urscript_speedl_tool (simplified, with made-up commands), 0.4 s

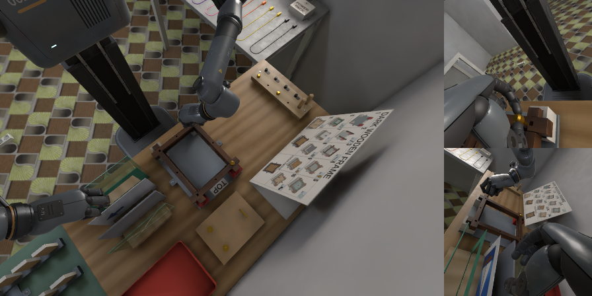R -308 560 46, 1 100 1, 92 -1 39, 31, tips 17 23 123, 26 70 125, 6 70 124, -13 40 67. L -80 710 356, -3 100 0, 99 3 -15, 3, tips 16 -31 107, 25 -58 109, 6 -45 63, -14 -43 56. Base. Camera 805, 4 94 34, 100 -4 0

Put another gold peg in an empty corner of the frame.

right: speedl(in_tool([0.000, 0.000, 0.000, 0.00, 0.00, 0.00]), a=5)
right: rq_move(175)
right: set_thumb([0.000, 0.000, 0.000])
right: set_index([0.000, 0.000, 0.000])
right: set_middle([0.000, 0.000, 0.000])
right: set_ring([0.000, 0.000, 0.000])
left: speedl(in_tool([0.001, -0.001, 0.005, 0.00, 0.00, 0.00]), a=5)
left: rq_move(254)
left: set_thumb([0.000, 0.000, 0.000])
left: set_index([0.000, 0.000, 0.000])
left: set_middle([0.000, 0.000, 0.000])
left: set_ring([0.000, 0.000, 0.000])
set_base([0.000, 0.000, 0.000])
